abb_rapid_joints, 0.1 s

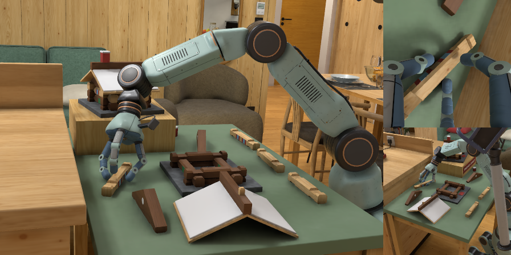R joints 5 25 78 46 65 -42, 613 109 28, 15 62 -77, 94 16 31, 46, tips 0 -31 146, 27 15 147, -27 16 146. Torso joints 14. Base. Camera 581 1200 426, -12 -96 -25, -99 11 6
MoveAbsJ [5.1,24.9,78.1,45.9,64.7,-41.8], vmax, fine, tool0;
g_MoveTo 46.0;
Set_thumb [0.0,-30.8,146.4];
Set_index [26.8,15.5,146.6];
Set_middle [-27.0,15.6,146.4];
Set_torso [14.0];
Set_base [0.0,0.0,0.0];

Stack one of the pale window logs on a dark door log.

MoveAbsJ [5.1,24.9,78.1,45.9,64.6,-41.8], vmax, fine, tool0;
g_MoveTo 43.5;
Set_thumb [0.0,-26.2,146.4];
Set_index [27.3,15.1,146.7];
Set_middle [-22.6,13.1,146.4];
Set_base [-0.1,-0.1,0.0];
